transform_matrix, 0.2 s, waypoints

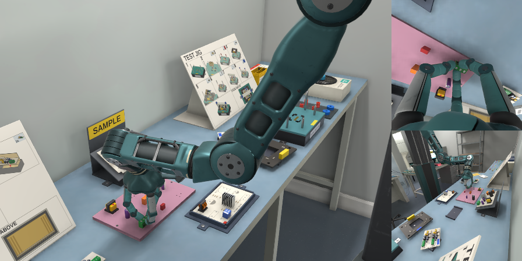R 459 90 33, 0 -1 -100, -22 98 -1, 9, tips 0 -11 151, 12 7 152, -12 7 152. Base. Camera -229 600 692, 63 -63 -44, -71 -71 0
matrix: -0.976 -0.216 -0.001 0.459 -0.216 0.976 -0.006 0.090 0.002 -0.006 -1.000 0.033; gripper: 0.009; thumb: 0.000 -0.011 0.151; index: 0.012 0.007 0.152; middle: -0.012 0.007 0.152
base: 0.000 0.000 0.000

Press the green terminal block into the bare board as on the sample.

matrix: -0.978 -0.208 -0.002 0.459 -0.208 0.978 0.002 0.090 0.002 0.003 -1.000 0.049; gripper: 0.006; thumb: 0.000 0.004 0.142; index: -0.012 -0.006 0.137; middle: 0.013 -0.007 0.136
